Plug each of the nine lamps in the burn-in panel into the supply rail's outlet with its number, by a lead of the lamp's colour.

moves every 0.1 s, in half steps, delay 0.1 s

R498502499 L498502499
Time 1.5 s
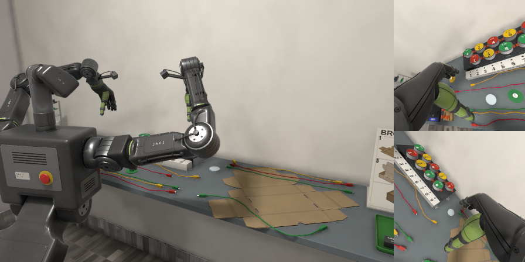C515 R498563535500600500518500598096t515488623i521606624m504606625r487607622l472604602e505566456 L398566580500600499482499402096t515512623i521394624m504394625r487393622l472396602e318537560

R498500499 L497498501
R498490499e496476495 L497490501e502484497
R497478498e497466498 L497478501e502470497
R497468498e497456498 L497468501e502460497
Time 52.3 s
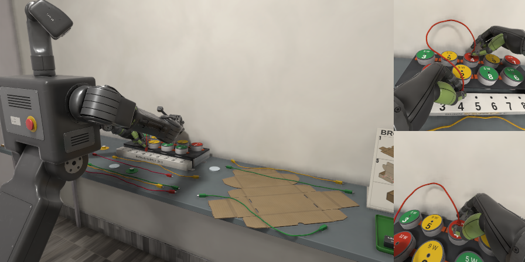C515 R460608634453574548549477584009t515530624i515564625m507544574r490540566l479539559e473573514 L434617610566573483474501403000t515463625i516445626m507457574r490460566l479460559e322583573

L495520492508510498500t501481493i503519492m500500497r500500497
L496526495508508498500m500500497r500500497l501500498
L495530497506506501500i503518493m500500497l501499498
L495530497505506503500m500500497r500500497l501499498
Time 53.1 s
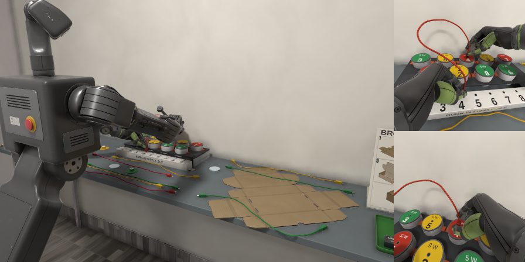C515 R460608634453574548549477584009t515530624i515564625m507544574r490540566l479539559e472573514 L434618609568572483466510407000t518462625i517446626m507457566r491460559l479459554e320583572

hold
hold
Lm500499499r499499499l500499499
Lt499480493i503519492
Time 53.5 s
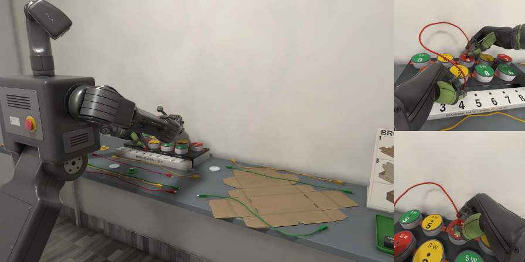C515 R460608634453574548549477584009t515530624i515564625m507544574r490540566l479539559e472573514 L434618609568572483466510407000t518462625i517446626m507457564r491459557l479459552e320583572

L491530499
L487532501500500504500i503520492m500499499r500498499
L486538500502504504500
L488546497507508504500
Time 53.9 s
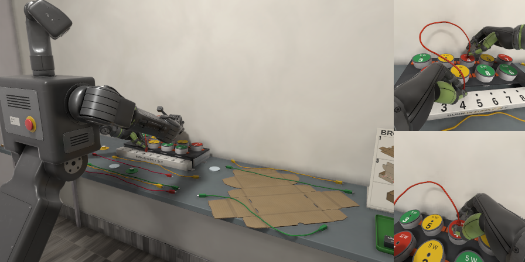C515 R460608634453574548549477584009t515530624i515564625m507544574r490540566l479539559e472573514 L433619609567572483465511407000t519462625i517446626m507455563r490458556l478458551e319583572

L490546496508510503500
L489552495507508504500
L489554495506506506500t496484494i502519493m500500501
L492554495t494490497i500513496m500500502r500500501l500500501
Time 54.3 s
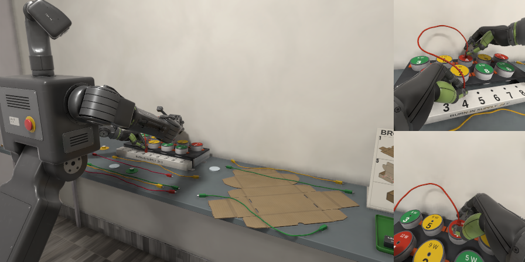C515 R460608634453574548549477584009t515530624i515564625m507544574r490540566l479539559e472573514 L433619609569570483459519410000t522460625i518444627m507455562r490457556l478458551e318583572

Lt493492497i498513495m500501503r500501502l500501502
Lt489491497i493515495m500501503r500501503
L498540496493494512500t492492497i499514495m500501503r500501503l501501502
L499530497485486512500
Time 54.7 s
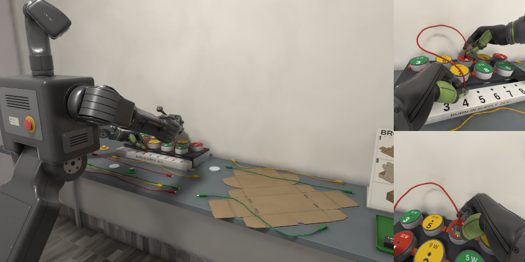C515 R460608634453574548549477584009t515530624i515564625m507544574r490540566l479539559e472573514 L432620609569571483459519411000t524459624i517441628m507456565r490458558l478459553e318583572

L502518497484484511500t492490497i502518494
L503510495485484509500
L504510493490490508500t493485495i501518494r500500499
hold
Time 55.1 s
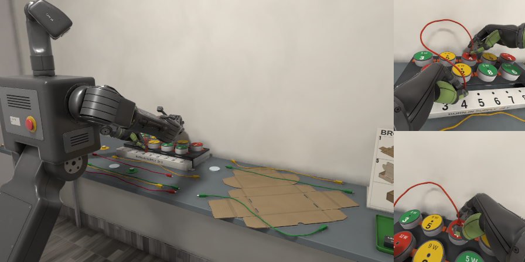C515 R460609634453574548549477584009t515530624i515564625m507544574r490540566l479539559e472573514 L433619610567572483468508406000t521463625i516445626m507456567r490458560l479460554e319584571

L500514493t496481493i503518493m500499498r500500498l500499499
hold
R501500498 Lt497480493i504520492
R504494493 L499504497t497486495i503515494m500501501r500500501l500500501
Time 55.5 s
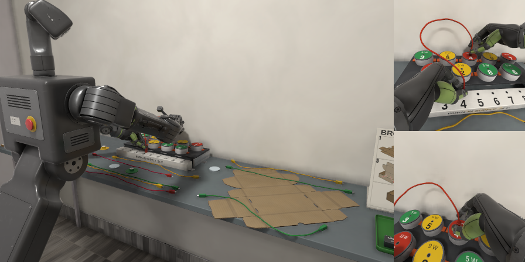C515 R460608634453574548549477584009t515530624i515564625m507544574r490540566l479539559e473573514 L433619609567573483468507405000t520462625i516444627m507455565r490458558l479459553e320584572

R509484489 L501494498500500500500t496498498i501503498m500501505r500501504l501501504
R512470481498500496500 L501494498t496508499i500494499m500500506l500501503
R510454473494502491500 L498494499t496509499i499491499r500503504l501503504
R507442467488502485500 L493488500t497509499i499490499m500500505r500502503l500502503
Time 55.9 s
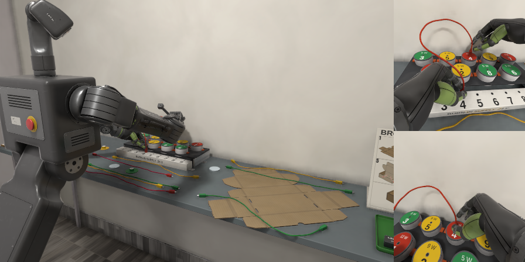C515 R462603632455576547549477584009t515530624i515564625m507544574r490540566l479539559e476572512 L433618610567573483468506405001t517465624i516442625m507456570r490459562l479460556e320583572

R502434463482502479500 L486478500501500503500t499504500i499495500r500501503e487474513
R499438460482504477500 L478462498504500509500i500499500e484462518
R500450458482504477500 L475448494507500516500l500499501e483456520
R500466455481504478500 L474436489510502522500i500501500r500499501e490448524
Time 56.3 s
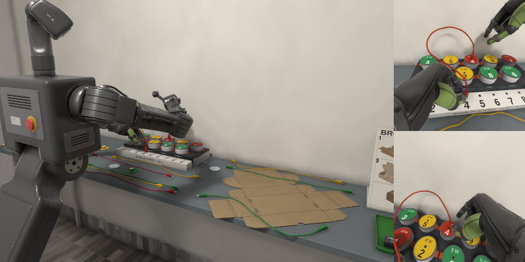C515 R463590624469587539549479585009t515530624i515564625m507544574r490540566l479539559e484566509 L429612610563576484468507405010t515471624i515435625m507456574r490461565l479462559e317579573

R500480451481504478500 L473430483512502529500t500499500
R499496445482502477500 L470436484513502532500
R499510441481502478500 L466448486513504532500
R499520438481504478500 L460464492515504533500
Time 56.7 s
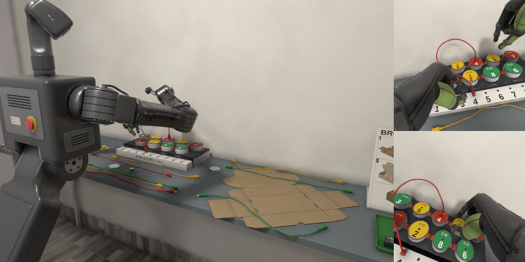C515 R464587612486595527548483586009t515530624i515564625m507544574r490540566l479539559e489560507 L422598607545589491465508407009t515470624i515436625m507456574r491460566l479461559e315569578

R500528436482504477500 L453480499515504533500
R500534436482504477500 L447498505513504532500
R500536436479504477500 L443512509513502532500
R498534435479504477500e508490495 L440522512515502533500
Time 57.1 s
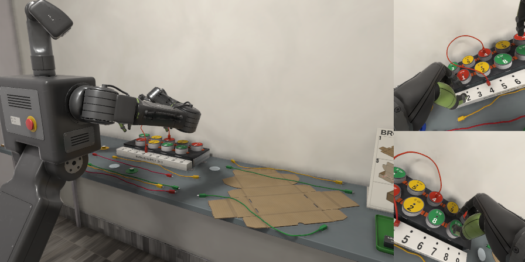C515 R465593598504599514548486586009t515530624i515564625m507544574r490540566l479539559e492560504 L410595608522598500460509409009t515470624i515436625m507456574r491460566l479461559e313562580

R499534433481504478500e508490495 L437528515515504533500e480480497
R501536434481504478500e505494496 L436530516513504532500e479480496
R500536436481504478500 L436532516513502532500
R501536434482504477500 L435534513515502533500
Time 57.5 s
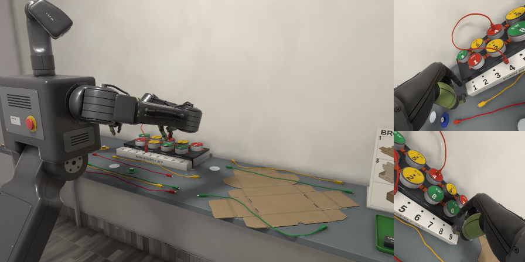C515 R466600583521598499549490587009t515530624i515564625m507544574r490540566l479539559e493560502 L395601612498599511456509411009t515470624i515436625m507456574r491460566l479461559e308559579

R501536434480504476500 L435532513516504531500
R501536434479504477500 L437532515516504531500
R500536436481504478500 L436532516515502533500
R499540438482504477500 L437534515515502533500
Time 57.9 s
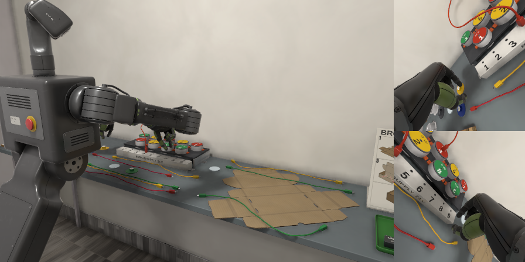C515 R467607569538591485550493586009t515530624i515564625m507544574r490540566l479539559e493562501 L379608617474594523451508413009t515470624i515436625m507456574r491460566l479461559e303559577

R499542441482504477500 L439536514515502533500
R500546448481504478500e485510512 L448542512513502532500
R502550456481506478500e482508517 L457546508514504530500
R501556472482506479500e475512522 L473554505514504530500e516514505
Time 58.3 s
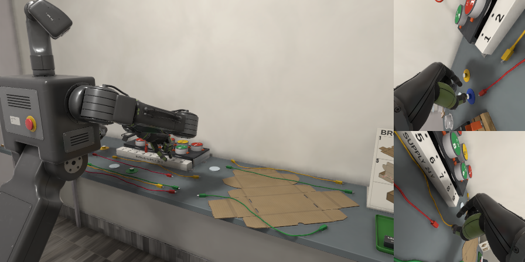C515 R467616556553580471552496585009t515530624i515564625m507544574r490540566l479539559e491566502 L366616620453582533448504414009t515470624i515436625m507456574r491460566l479461559e301560575

R500556488486504482500e470512526 L490556501512502526500
R499546497490502486500e473506524 L499546497509502520500
R499534497492502490500 L502536497506502513500
R499518497 L502518497505500508500
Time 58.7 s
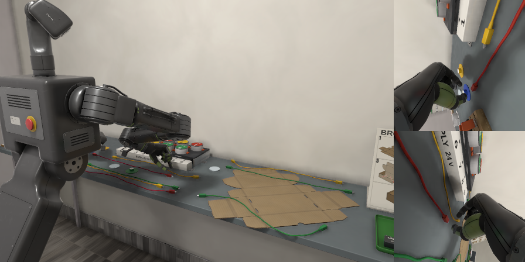C515 R468626554561569462554498584009t515530624i515564625m507544574r490540566l479539559e485569507 L363626621440570540446502416009t515470624i515436625m507456574r491460566l479461559e306565576

L500506496
hold
hold
R503510499498498499500 L503510499499500497500
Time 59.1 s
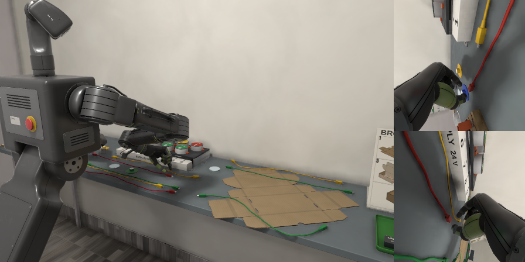C515 R468627554562568461554498584009t515530624i515564625m507544574r490540566l479539559e483570508 L363628621439568541446502416009t515470624i515436625m507456574r491460566l479461559e308567576

R504520500498496499500 L503520499498500496500
R503524499 L503524499
R501524498500498500500 L501522498
R501520498 L501518498
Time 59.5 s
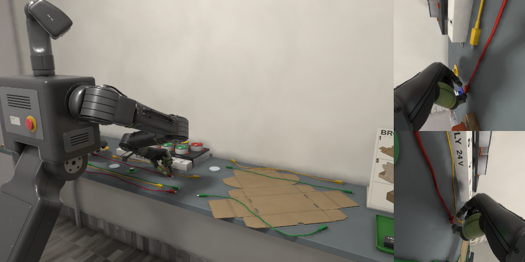C515 R468631554563567462553498585009t515530624i515564625m507544574r490540566l479539559e482572507 L363632621440569540446502416009t515470624i515436625m507456574r491460566l479461559e308568576

R499514497 L501512498
L502506497
hold
L499502497
hold
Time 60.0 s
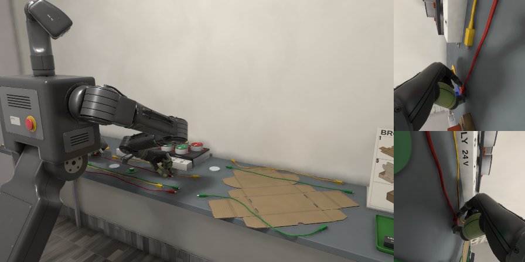C515 R468633554564567462552499585009t515530624i515564625m507544574r490540566l479539559e482573507 L363634621440569540446502416008t514470624i515436625m507456574r491460566l479461559e309570575

Rt500504500i500496500 Lt501496500i500504500
R501502498
R501504498i501495500 Li501505500
Rt500504500i501495500 L501502498t501496500i501505500
Ri500495500 Li501505500
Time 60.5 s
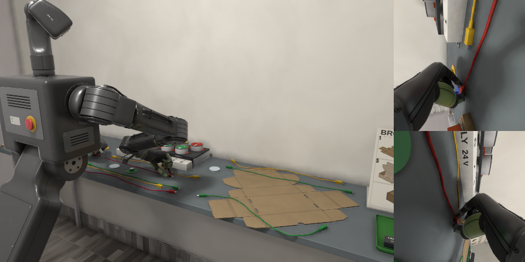C515 R468633554564567462552498585004t515533624i516560626m507544574r490540566l479539559e482573507 L363634621440569540446502416004t514467624i516439626m507456574r491460566l479461559e309570575

R501504498t500504500i501494500 Lt500497500i500506500
Rt500501500i500497499 Lt501500500i500503499
Rt501505498i501493497m500500499r500500499l500500499 Lt501496499i501506498m500500499
Rt501510497i502490496m500500497r500500497l500500497 Lt501491497i502510496m500500497r500500497l500500497
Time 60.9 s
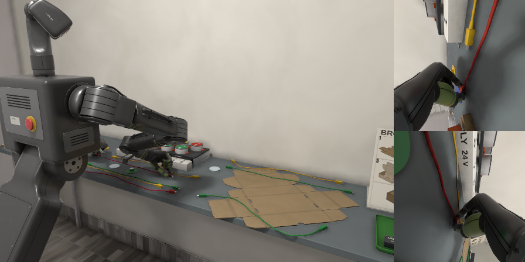C515 R468633554564567462552498585002t515534625i516558626m506544574r490540566l479539559e482573507 L363634621440569540446502416002t515466624i516441626m507456574r491460566l479461559e309570575

Rt501511496i502488496 Lt501488496i502512495l501500497
Rm500500497r500500497 Li502511496m500500497
Ri502488496m500500497r500500497l501501498 Li502512496m500500497r500500497l501499498
Rm500500497l501501498 Lm500500497l501499498
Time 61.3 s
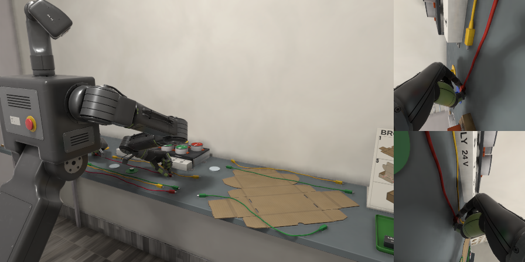C515 R468633554564567462552498585000t515536624i516558626m507544571r490540562l479539556e482573507 L363634621440569540446502416000t515464624i516442625m507456571r491460563l479461557e309570575

Rm500500497r500500497l501501498 Lt502490497m500500497r500500497l500500498
Rm500500497r500500497l500500498 Lm500500497r499500497l500500498
R499500497t502512496i503486495m500500497l500500498 L499498497498500499500t502487496i502514495m500500497l500500498
R494482494504500505500t502515495i503483493m500500497r499501498l500500498 L499480490497500493500t502484495i503517494m500500497r500499497l500499498
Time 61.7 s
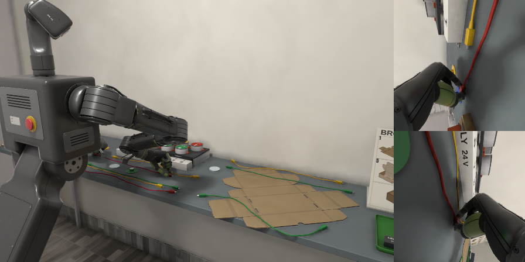C515 R468633554564567462552498585000t515536624i516558626m507544567r491540559l479540554e482573507 L363634621440569540446502416000t515464624i516442626m507456567r490460559l479460554e309570575

R487460487508502510500t502513496i502485495m500500497r499501498l500501498 L498456480497498489500t502486496i503514495m500500497r500499498l500499498
R472444466512502515500t501508498i500491497m500500497e529444502 L485442455495494482500t501491497i501509497m500500497
R460440444516502520500t501507498i501493498m500501498r500501499l500501499e531408515 L474438429492494476500t501493498i501508498m500499498r500499499l500499499
R451440431517504522500i501492497r500502499e525400516 L465438417490494475500t501492497i501509497r500498499
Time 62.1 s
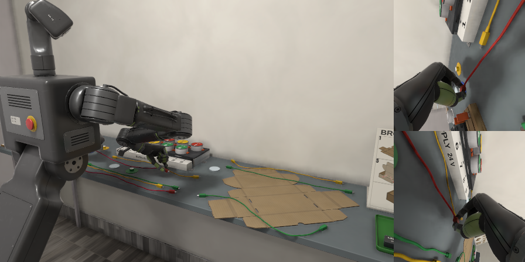C515 R463624549557575467553497585001t515535624i516557626m507544564r490541557l478541552e485568506 L361624614447577536448504414000t515464624i516442626m507456564r490459557l478459552e302565574

R450444429515506521500t502510497i502490496e516412512 L465438417488494474500t502490497i502511497
R455434444517504522500t502512497i502488496e513418506 L479424432489492472500t502488496i502512495
R463420465516504524500t502514495i502487495e514410500 L499412450489492472500t502486496i502514495
R479412492517504525500t502515495i502486495 L527410468488492474500t502485495i502515494
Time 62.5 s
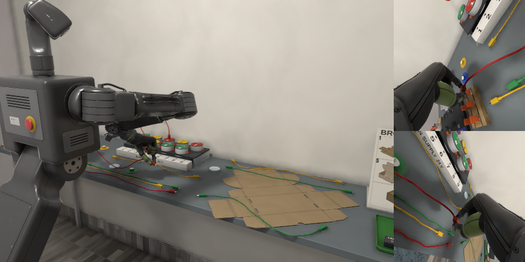C515 R453610537542588477555495583001t515535624i516557625m507545563r490543556l478542551e490549509 L356608598463589527454508412001t515465624i516443626m507455563r490458556l478458551e288555567

R498410518517504525500t502516494i503483493e520374472 L552416481488492474500t502483494i503516493e515472521
R524424541517504525500e525374452 L578438485489494472500i503517493
R544440558520504524500e542430429 L593460487489494472500t501488496i502511496r499499499l500500499
R560462566520504524500t502511497i502489496m500500499e549478422 L602478488488492474500t501493498i500507498
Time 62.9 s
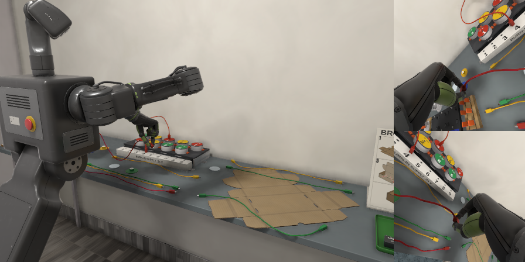C515 R454592543525596489558494581000t515536624i516557625m507545563r490543556l478542551e495527503 L369593593482597518460509409000t515464624i517443625m507455563r490458556l478458551e290551570

R570472570518504523500t501509497i501491497e546506427 L606486489490492475500r499500500
R571476568518502521500t502511496i502489496 L606490489492494476500l500500501
R571480568518502521500t501513495i502487495 L605490488493494474500r500500501
R570480570518502521500t502515495i503485495 L602492488493494474500
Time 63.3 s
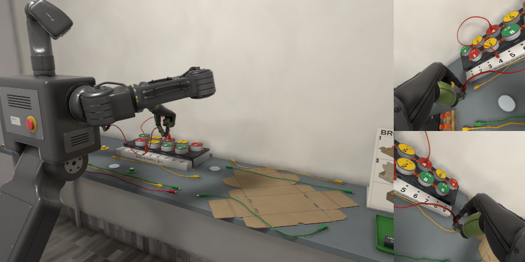C515 R468586560508600501561495579001t515535624i516557625m507545562r490543556l478542551e504528488 L394589591500600509467509406001t515464624i516442626m507455563r489457556l478458551e308556580

R571482568518504521500t502517495i503484494 L602492488492494476500t501492498i501509497l501500500
R571482568519504519500e508506484 L603492489490494475500t502490497i502511496e582508516
R570482570519502519500e502506497 L603494489491496473500t501492498i501509497r500500499
R570482570518502521500t502516494i502483493e500510504 L602494488493496474500t502490497i502511497
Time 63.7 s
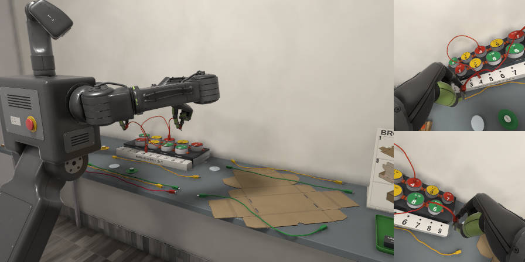C515 R483581576492599513564495577000t515536624i517557626m507545562r490543556l478542551e507531481 L417587589518598502473507404001t515464624i516442626m507455563r490457557l478458551e327560584

R568486569518504521500e496512514 L602496488492494476500t502488496i502512496
R564498571519504522500e492516524 L600502492491494473500t502486495i503514495
R559510575521504523500 L598514495490494470500t502485494i503515494
R543538574520504524500 L589538501490492470500t502483494i503517493
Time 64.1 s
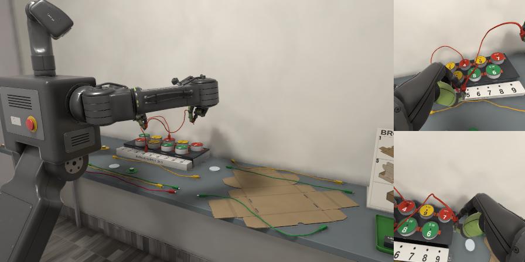C515 R498579592476593526566496575000t515536624i516557626m507545562r490543556l478542551e507534483 L441586586537593497478505403000t515464624i517443626m507455563r490457556l478458551e344564584

R526564568520504524500 L579562509490492470500
R507584556519504522500 L561584515489494472500
R495592546518504521500 L543594518491494473500e504554472
R489590536516502520500 L530592516494494475500e496548472
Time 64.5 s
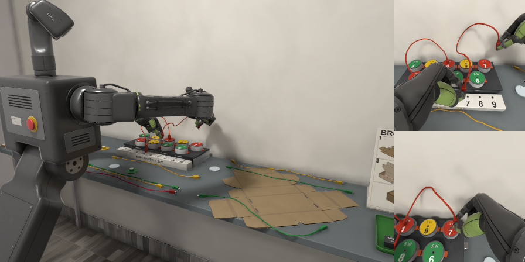C515 R502592607461583540569498573000t515536624i516557626m507545562r490543556l478542551e503546491 L459600589555583491484500401000t515464624i518443626m507455563r490457556l478458551e352575578

R489582526514502516500 L520584513494496480500e498542473
R490566515510502511500 L511568509495496485500e497532479
R495546508507502507500t502514495i502486495 L504548505497498489500
R496522502t502508497i502491497l500500499 L500526500t503486495i501514494
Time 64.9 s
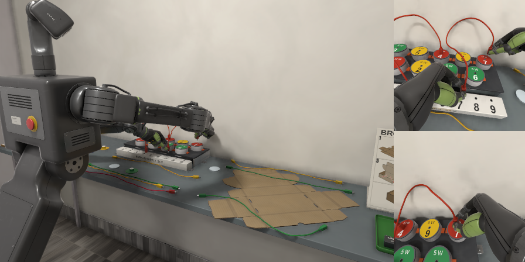C515 R501607612453574547570499572000t515536624i516557626m507545562r490543556l478542551e498558496 L464616591567574490487498401000t515464624i518443626m507455563r490457556l478458551e352585572

R494508501t501507498i501493498 Lt502491497i500509497
R496502500500500500500m500500501 Lt502493498i500507498
R497502498l500500501
hold
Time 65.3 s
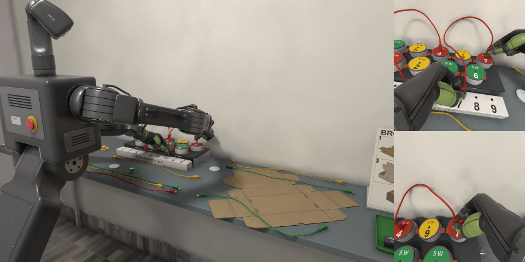C515 R501609613452573548570499572001t515535624i516558626m507545563r490543556l478542550e497561497 L465618591568573490487498401001t516464624i516442626m507455563r490457556l478458551e351587570

hold
R496500500 L496500500
R494498499 L494500501
hold
L497502501
